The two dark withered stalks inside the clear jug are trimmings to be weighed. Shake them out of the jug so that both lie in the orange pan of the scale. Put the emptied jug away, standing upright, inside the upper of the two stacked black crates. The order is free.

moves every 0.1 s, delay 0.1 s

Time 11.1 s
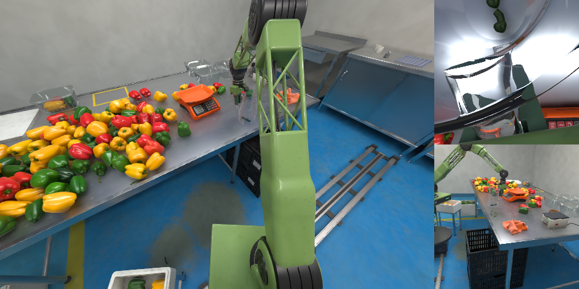C547 R533638475509599492433500425021e536512383

R500498500
R500491500
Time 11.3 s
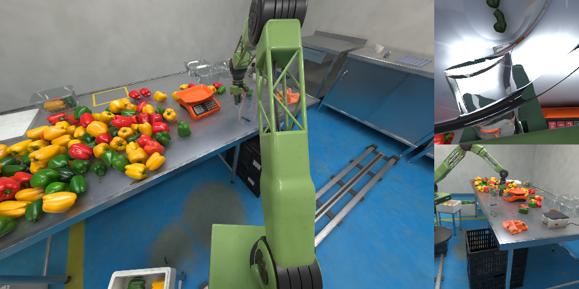C547 R533638475509599492433500425020e536512383

R500481501
R500469500
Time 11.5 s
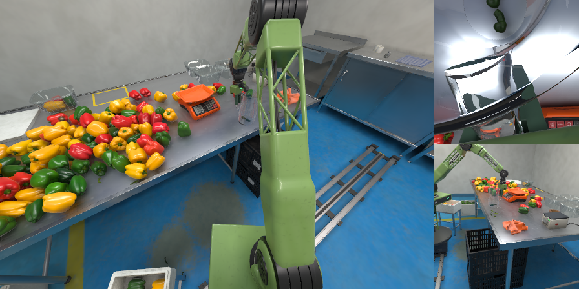C547 R533637475508599493434500425020e536512383

R500463499
R500458499
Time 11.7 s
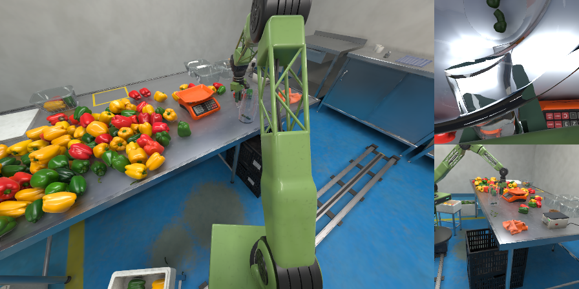C547 R533631475508599493433500426020e536509380

R501458500
R500466500
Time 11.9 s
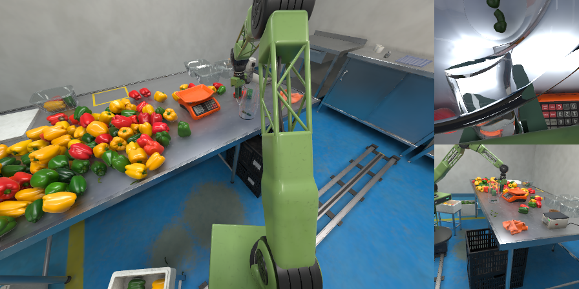C547 R533623475508599493433500426020e537506377

R500477500
R500486499
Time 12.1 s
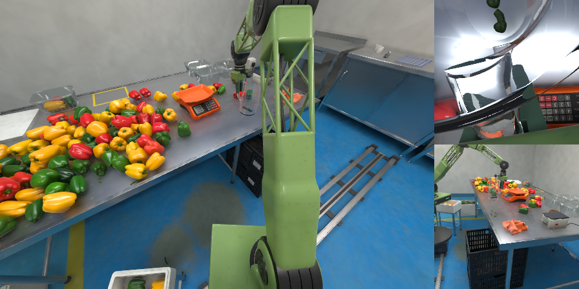C547 R533616475508599493433500425020e537504375

hold
hold
